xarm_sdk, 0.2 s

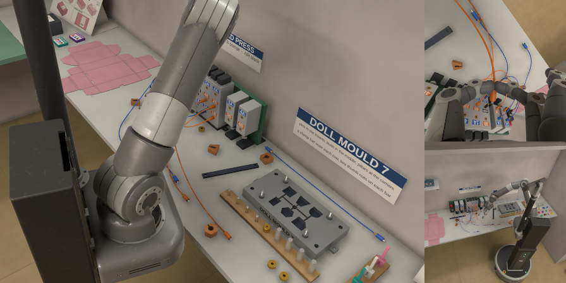R 310 514 223, -4 28 -96, -83 52 18, 0, tips 0 -13 158, 30 108 169, 0 7 160, -30 107 169. Base. Camera -22 -604 1107, 30 69 -66, 94 -35 6
arm.set_servo_cartesian([309.9, 514.0, 223.0, 169.3, 12.3, -124.4])
arm.set_gripper_position(0)
arm.move_thumb(0.0, -13.3, 158.0)
arm.move_index(30.3, 107.9, 169.4)
arm.move_middle(0.0, 7.0, 160.2)
arm.move_ring(-30.3, 107.2, 169.3)
base.move(0.0, 0.0, 0.0)

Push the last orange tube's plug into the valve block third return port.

arm.set_servo_cartesian([311.2, 574.1, 216.8, 168.4, 13.1, -134.1])
arm.move_thumb(0.0, 0.6, 149.0)
arm.move_index(30.3, 106.1, 170.2)
arm.move_middle(0.0, -15.0, 145.1)
arm.move_ring(-30.3, 106.6, 169.6)
